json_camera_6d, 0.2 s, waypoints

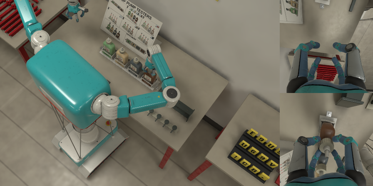R 69 -145 1879, -5 42 91, -96 24 -17, 45, tips 0 -29 123, 29 0 123, 0 29 123, -29 0 123. L -399 -481 1882, -6 43 90, 29 87 -39, 50, tips 0 31 123, 31 0 123, 0 -32 123, -32 0 123. Base. Camera 1796, 4 -42 -91
{"right": {"position": [0.069, -0.145, 1.879], "rotation": [0.285, 0.877, -0.387, -0.957, 0.238, -0.165], "gripper": 0.045, "thumb": [0.000, -0.029, 0.123], "index": [0.029, 0.000, 0.123], "middle": [0.000, 0.029, 0.123], "ring": [-0.029, 0.000, 0.123]}, "left": {"position": [-0.399, -0.481, 1.882], "rotation": [0.954, -0.243, 0.174, 0.294, 0.872, -0.392], "gripper": 0.050, "thumb": [0.000, 0.031, 0.123], "index": [0.031, 0.000, 0.123], "middle": [0.000, -0.032, 0.123], "ring": [-0.032, 0.000, 0.123]}, "base": [0.000, 0.000, 0.000]}

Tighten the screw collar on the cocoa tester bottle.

{"right": {"position": [0.069, -0.145, 1.879], "rotation": [0.900, 0.413, -0.141, -0.434, 0.809, -0.397], "gripper": 0.045, "thumb": [0.000, -0.029, 0.123], "index": [0.028, 0.000, 0.123], "middle": [0.000, 0.030, 0.123], "ring": [-0.029, 0.000, 0.123]}, "left": {"position": [-0.399, -0.480, 1.882], "rotation": [0.956, -0.241, 0.169, 0.290, 0.871, -0.396], "gripper": 0.050, "thumb": [0.000, 0.032, 0.123], "index": [0.031, 0.000, 0.123], "middle": [0.000, -0.031, 0.123], "ring": [-0.032, 0.000, 0.123]}, "base": [0.000, 0.000, 0.000]}
